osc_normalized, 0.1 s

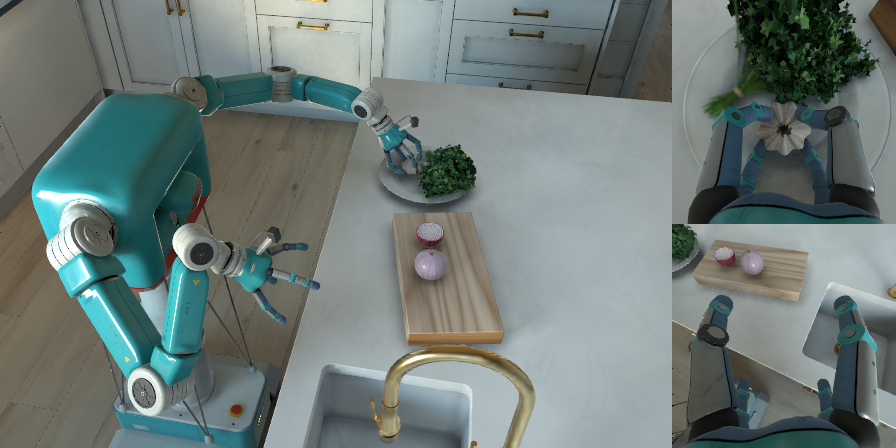R 462 -262 214, 69 32 -65, -12 -83 -55, 126, tips 0 -73 123, 72 0 124, 0 73 123, -73 0 123. L 639 396 44, 63 -11 -77, 41 -80 45, 45, tips 0 25 122, 25 0 122, 0 -33 123, -32 0 123. Camera 704 -1046 1105, -14 73 -67, 98 19 -1

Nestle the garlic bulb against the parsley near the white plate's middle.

[0.000, 0.000, 0.000, 0.000, 0.000, 0.000, -1.00, 0.000, 0.000, 0.000, 0.000, 0.000, 0.000, 0.000, 0.000, 0.000, 0.000, 0.000, 0.000, 0.017, -0.003, -0.012, 0.006, -0.001, -0.004, 0.52, 0.000, 0.000, 0.000, 0.000, 0.000, 0.000, 0.000, -0.001, -0.006, 0.000, 0.000, 0.000]
